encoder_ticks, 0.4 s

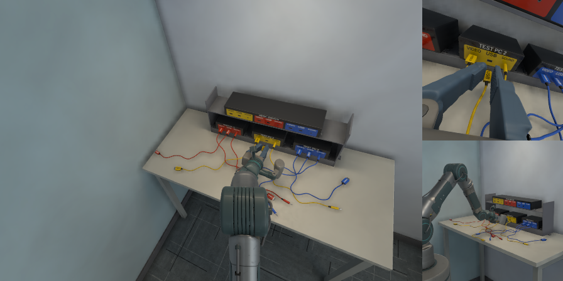R joints -18 46 100 -146 41 -19, 799 149 71, 94 -8 -34, -9 -100 0, 14. Torso joints 26. Base. Camera 151 27 945, 54 34 -77, 38 -91 -13
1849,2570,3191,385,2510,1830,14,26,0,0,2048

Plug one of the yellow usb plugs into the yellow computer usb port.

1848,2569,3191,385,2510,1831,0,26,0,0,2048
